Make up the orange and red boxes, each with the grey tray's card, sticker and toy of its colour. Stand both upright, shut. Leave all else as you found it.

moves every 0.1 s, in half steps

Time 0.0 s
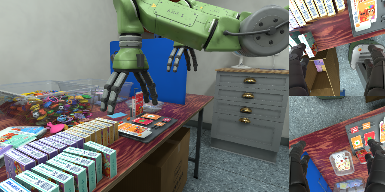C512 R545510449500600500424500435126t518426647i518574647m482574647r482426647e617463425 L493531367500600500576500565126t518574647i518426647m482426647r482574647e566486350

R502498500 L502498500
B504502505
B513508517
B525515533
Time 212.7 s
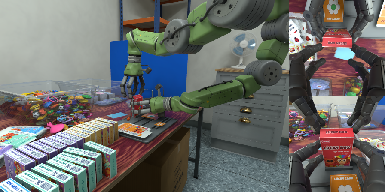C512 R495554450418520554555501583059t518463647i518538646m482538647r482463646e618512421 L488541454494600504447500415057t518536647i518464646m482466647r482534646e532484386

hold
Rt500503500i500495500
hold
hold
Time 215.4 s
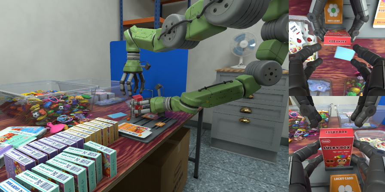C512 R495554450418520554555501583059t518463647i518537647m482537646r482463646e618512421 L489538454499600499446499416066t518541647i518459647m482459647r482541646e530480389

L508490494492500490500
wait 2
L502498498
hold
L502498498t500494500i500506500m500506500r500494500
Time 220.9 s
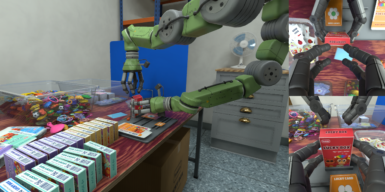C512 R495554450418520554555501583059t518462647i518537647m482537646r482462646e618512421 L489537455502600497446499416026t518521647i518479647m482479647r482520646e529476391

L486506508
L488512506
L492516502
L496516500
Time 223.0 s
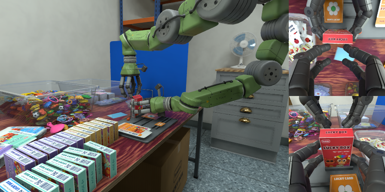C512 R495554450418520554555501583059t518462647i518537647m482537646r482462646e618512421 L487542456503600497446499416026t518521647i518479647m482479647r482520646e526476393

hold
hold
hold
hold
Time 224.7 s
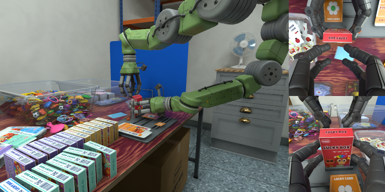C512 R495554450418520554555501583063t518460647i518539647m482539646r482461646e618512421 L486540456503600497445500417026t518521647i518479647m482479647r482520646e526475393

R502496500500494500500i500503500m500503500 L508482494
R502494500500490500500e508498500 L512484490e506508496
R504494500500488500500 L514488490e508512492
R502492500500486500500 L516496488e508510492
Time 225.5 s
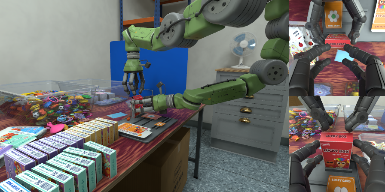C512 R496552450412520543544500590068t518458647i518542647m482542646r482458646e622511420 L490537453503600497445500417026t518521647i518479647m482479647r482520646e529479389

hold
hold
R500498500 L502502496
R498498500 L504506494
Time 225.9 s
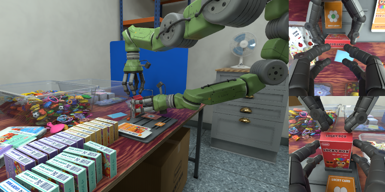C512 R496552450412520543543500590068t518458647i518542647m482542646r482458646e623511420 L490538453503600497445500417026t518521647i518479647m482479647r482520646e529479389

L504508496
L502506498
L500506498
L500504498
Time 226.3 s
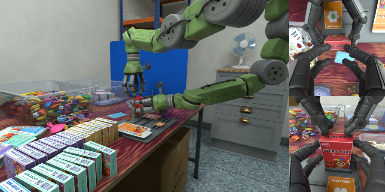C512 R495552450412520543543500590068t518458647i518542647m482542646r482458646e622511420 L491540453503600497445500417026t518521647i518479647m482479647r482520646e530480389

L500502498
hold
L500500498
hold
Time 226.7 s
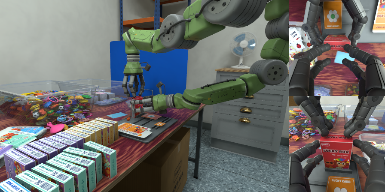C512 R495552450412520543543500590068t518458647i518542647m482542646r482458646e622511420 L490540453503600497445500417026t518521647i518479647m482479647r482520646e530480389

hold
hold
Rt500505500i500495500m500495501r500505501 L502496500
R502498496m500495501
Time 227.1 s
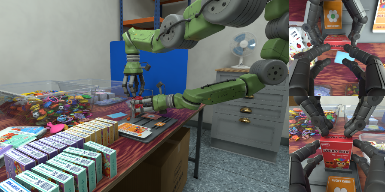C512 R495552450412520543543500590064t518460647i518540647m482540647r482460647e622511420 L490540453503600497445500417026t518521647i518479647m482479647r482520646e529480389

Rt500505500m500495500r500505500
Rt500501500i500499500m500499500r500501500
R500500498t500504499i500494499m500494499r500506499
Rt500505499i500492499m500493499r500507499
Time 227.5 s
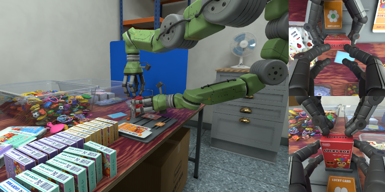C512 R495552450412520543543500590059t518463647i518538647m482538647r482462647e622511420 L490540453503600497445500417026t518521647i518479647m482479647r482520646e529480389

hold
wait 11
L500500498
hold
L500502498
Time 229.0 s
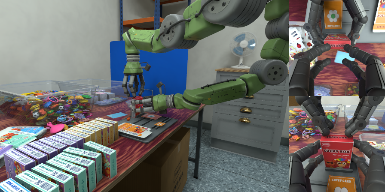C512 R495552450412520543543500590059t518463646i518538647m482537647r482463647e622511420 L490540453503600497445500417026t518521647i518479647m482479647r482520646e529480389

hold
L500502500
hold
L502500498
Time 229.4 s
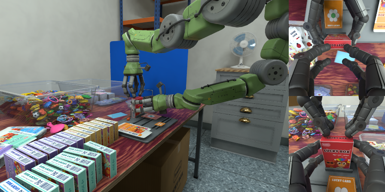C512 R495552450412520543543500590059t518463646i518538647m482537647r482463647e622511420 L490541453503600497445500417026t518521647i518479646m482479647r482520646e529480390

hold
hold
hold
Rt500502500i500496500m500497500r500503500 L500494496502498502500t500505500i500494500m500494500r500506500
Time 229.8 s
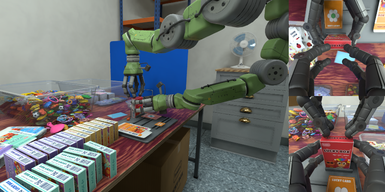C512 R495552450412520543543500590059t518463646i518538647m482537647r482463647e622511420 L490541453503600497445500417026t518521647i518479646m482479647r482520646e529480389

Rt500499500i500499500m500499500r500501500 L500490496504496504500t500511500i500486500m500489500r500512500
Ri500501500m500501500r500499500 L502486496504498504500t500516500i500483500m500484500r500517500
Rt500498500i500502500m500502500r500498500 L504486496t500515500i500485500m500484500r500516500
Rt500498500i500503500m500503500r500497500 L504488498
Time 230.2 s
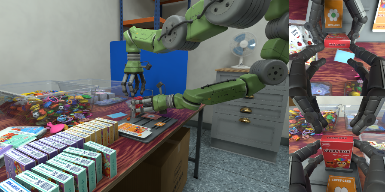C512 R495552450412520543543500590061t518462647i518539647m482539647r482461647e622511420 L490538453501600500446500416057t518537647i518464647m482465647r482535647e531481388

Rt500497500i500503500m500503500r500497500 L502490498
R500500498500506500500i500502500 L502494498
R500502498500510500500 L502496496
R500502496500512500500t500499500
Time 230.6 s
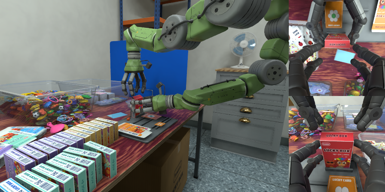C512 R496553450413520546547500588066t518459647i518541647m482541647r482459647e621511420 L491537453501600499446500416065t518541647i518459647m482459647r482541647e531481388

R500502496500512500500
R500504496500510500500
R500504498500510500500
R500502498500508500500 L502500500
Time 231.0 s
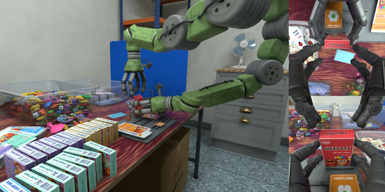C512 R496554449417520553554500584067t518459647i518542647m482541647r482459647e618511421 L491537453501600499446500416065t518541647i518459647m482459647r482541647e531481388

R500500498500506500500 L502502498
R502500498500504500500 L502504498
L502504498
hold
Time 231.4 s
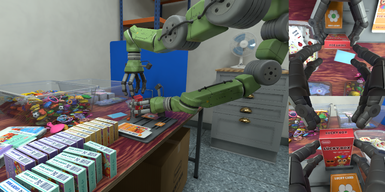C512 R496554449419520555556500583067t518459647i518542647m482541647r482459647e617511421 L491538453501600499446500416065t518541647i518459647m482459647r482541647e531481387

hold
hold
Rt500505500i500495500m500495500r500505500 L500504498
L500508498
Rt500505500i500495500m500495500r500505500 L500510500
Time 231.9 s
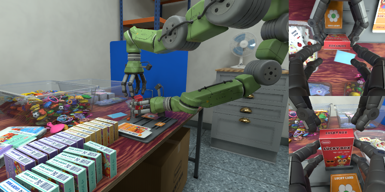C512 R496554449419520555556500583061t518462647i518539647m482539647r482462647e617511421 L491539453501600499446500416065t518541647i518459647m482459647r482541647e531481388

Rt500501500i500499500m500499500r500501500 L500508500
Rt500503499i500495499m500495499r500505499 L500508498
L500506498
L502504498
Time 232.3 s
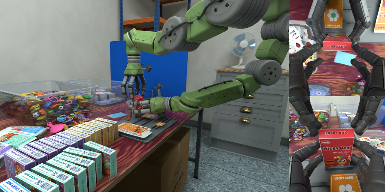C512 R496554449419520555556500583059t518463646i518538647m482537647r482463646e617511421 L491541453501600499446500416065t518541647i518459647m482459647r482541647e531482388

Rt500503500 L502502498
hold
hold
hold
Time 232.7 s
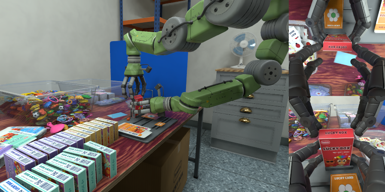C512 R496554449419520555556500583059t518463646i518538646m482537646r482463646e617511421 L491542453501600499446500416065t518541647i518459647m482459647r482541647e531482388

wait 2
L500498498t500495500i500505500m500505500r500495500
hold
L500498496t500495500i500505500m500505500r500495500
hold
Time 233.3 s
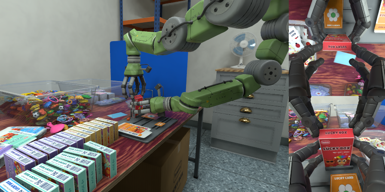C512 R496554449419520555556500583059t518463646i518538646m482537646r482463646e617511421 L490542453501600499446500416059t518537647i518463647m482463647r482537647e531482387

hold
Lt500497499i500505499m500503499r500497499
hold
hold
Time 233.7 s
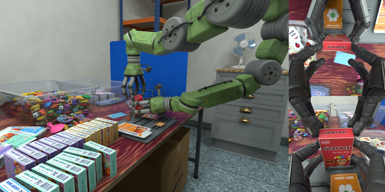C512 R496554449419520555556500583059t518463646i518538646m482537646r482463646e617511421 L490542452501600499446500416057t518536646i518463646m482466646r482534646e531482387

Lt500497500r500499500
hold
hold
L502498498
L502496498
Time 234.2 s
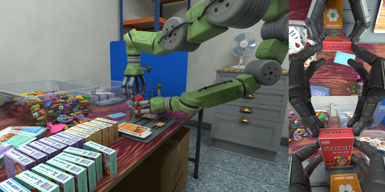C512 R496554449419520555556500583059t518463646i518538646m482537646r482463646e617511421 L491542452501600499446500416057t518536647i518463646m482467646r482533646e531482387

L504494498
L506494496
L506494494
L506494494
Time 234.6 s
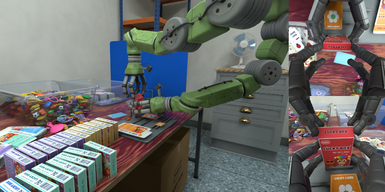C512 R496554449419520555556500583059t518463646i518538646m482537646r482463646e617511421 L491541452501600500446500416057t518537647i518463646m482467646r482533646e531482387

L506496494
L508496494
L508496494t500497499i500505500m500502500r500499500
L508498494t500501500i500499501m500498501r500502501
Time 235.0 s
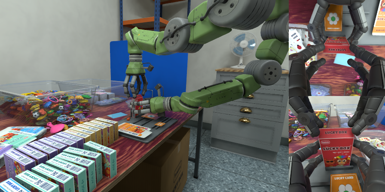C512 R496554449419520555556500583059t518463646i518538646m482537646r482463646e617511421 L493540451501600500446500416050t518533646i518467646m482467646r482533646e532483386

L508500494m500498501
hold
hold
L502500498
L504502496
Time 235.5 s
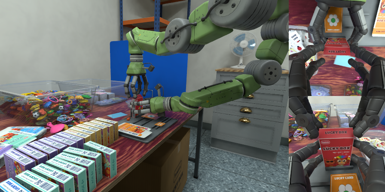C512 R496554449419520555556500583059t518463646i518538646m482537646r482463646e617511421 L494540451501600499446500416053t518535646i518466647m482465647r482535647e533484385

hold
L504500496
L504500496
hold
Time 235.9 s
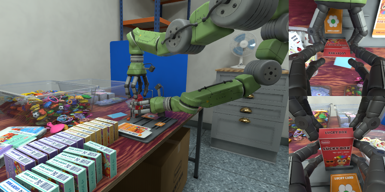C512 R496554449419520555556500583059t518463646i518538646m482537646r482463646e617511421 L494541450501600499446500416053t518535646i518466647m482465647r482535647e533484385

hold
hold
Rt500502500i500498500m500498500r500502500 Lt500505500i500494500m500495500r500506500
Rt500499500i500499500m500499500r500501500 Lt500506500m500494500
Ri500501500m500501500r500499500
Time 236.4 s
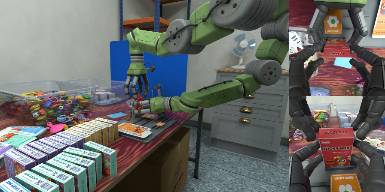C512 R496554449419520555556500583060t518462647i518538647m482538647r482462646e617511421 L494541450501600499446500416062t518539646i518461647m482461647r482539647e533484385

Rt500498500i500502500m500502500r500498500 Li500497500
Rt500498500i500503500m500503500r500498500
Rt500498500r500498500 Lr500501500
hold
Rt500499500
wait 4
R502498498500498500500 L498496500502500504500
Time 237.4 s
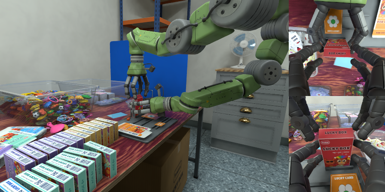C512 R496554449419520555556500583066t518459647i518541647m482541646r482460646e617511421 L494541450501600499446500416065t518541646i518459647m482460647r482541647e533484385

R502498498500496500500 L492494504506500508500
R502500498500494500500 L488492508508500512500
R502500498500494500500 L488490508508500514500
L490492508508500514500
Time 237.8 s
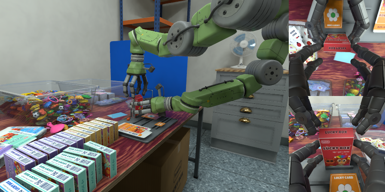C512 R496554449417520552553500585066t518459647i518541647m482541646r482460646e619511421 L492540452493600504446500416065t518541646i518459647m482459647r482541647e535486383

L492494506506500512500
L494494502504502508500
L498496500
hold
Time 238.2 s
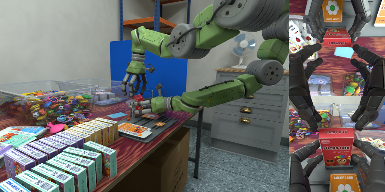C512 R496554449417520552553500585066t518459647i518541647m482541646r482460646e619511421 L490539453487599507445499416065t518541646i518459647m482459647r482541647e536487382

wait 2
Rt500505500i500495500m500495500r500505500 Lt500495500i500505500m500505500r500495500
R500498498
Rt500505500i500495500m500495500r500505500 Lt500495500m500505500r500495500
Rt500501500i500498500m500498500r500502500 Lt500495500i500505500m500505500r500495500
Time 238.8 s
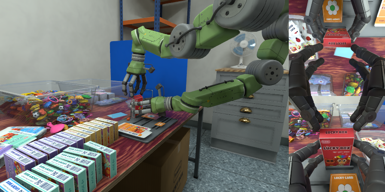C512 R496554449417520552553500585060t518463647i518538647m482538647r482462646e619511421 L490539453487599507445499416057t518536647i518463647m482464647r482537647e536488382

Rt500503499i500495499m500494499r500505499 Lt500498500
Lt500496499i500506499m500506499r500494499
Lt500499500i500501500m500502500r500499500
Rm500495500 Lt500496500i500505499m500505499r500495499
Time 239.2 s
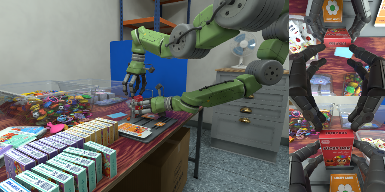C512 R496554449417520552553500585059t518463646i518537646m482537646r482463646e619511421 L490539453487599507445499416048t518532646i518468646m482469646r482532646e536488382

Ri500496500r500505500 Lt500500501i500500501m500499500r500501500
Li500499500
Lt500501500i500498500
Li500499500
